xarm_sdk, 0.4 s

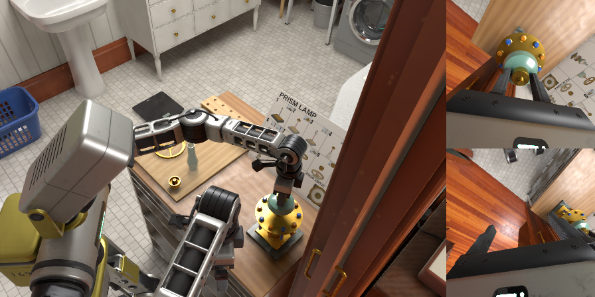R 388 -110 399, 0 0 -100, 0 100 0, 110. L 583 149 240, 0 0 -100, 39 92 0, 42. Base. Camera 378 -453 1151, 3 66 -75, 100 -5 0
right.set_servo_cartesian([388.5, -109.6, 398.6, 180.0, 0.0, 179.9])
right.set_gripper_position(850)
left.set_servo_cartesian([583.2, 148.7, 239.7, 180.0, 0.1, 157.2])
left.set_gripper_position(324)
base.move(0.0, 0.0, 0.0)

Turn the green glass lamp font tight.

right.set_servo_cartesian([388.6, -109.6, 398.5, 180.0, 0.0, 179.9])
left.set_servo_cartesian([584.2, 148.6, 239.4, 180.0, 0.1, 201.3])
base.move(0.1, 0.0, 0.0)
